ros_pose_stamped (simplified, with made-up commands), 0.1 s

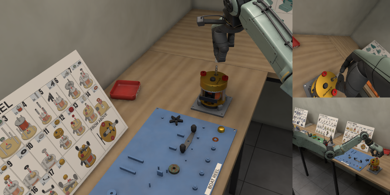R 818 -88 166, -1 1 -100, 86 -51 -1, 1, tips 23 40 128, 25 66 131, 8 54 78, -13 50 69. Base. Camera 185 474 635, 73 -33 -60, -47 -88 -8
pose: {position: {x: 0.8181, y: -0.0882, z: 0.1657}, orientation: {x: -0.870, y: -0.494, z: 0.001, w: 0.007}}
gripper: {position: 0.0007}
thumb: {thumb_x: 0.0225, thumb_y: 0.0403, thumb_z: 0.1284}
index: {index_x: 0.0250, index_y: 0.0665, index_z: 0.1314}
middle: {middle_x: 0.0082, middle_y: 0.0538, middle_z: 0.0778}
ring: {ring_x: -0.0133, ring_y: 0.0504, ring_z: 0.0691}
base: {forward: 0.0000, left: 0.0000, turn_left: 0.000}

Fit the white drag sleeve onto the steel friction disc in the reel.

pose: {position: {x: 0.8187, y: -0.0874, z: 0.1556}, orientation: {x: -0.869, y: -0.494, z: -0.001, w: 0.002}}
gripper: {position: 0.0002}
thumb: {thumb_x: 0.0231, thumb_y: 0.0441, thumb_z: 0.1269}
index: {index_x: 0.0256, index_y: 0.0628, index_z: 0.1296}
middle: {middle_x: 0.0082, middle_y: 0.0539, middle_z: 0.0778}
ring: {ring_x: -0.0133, ring_y: 0.0505, ring_z: 0.0690}
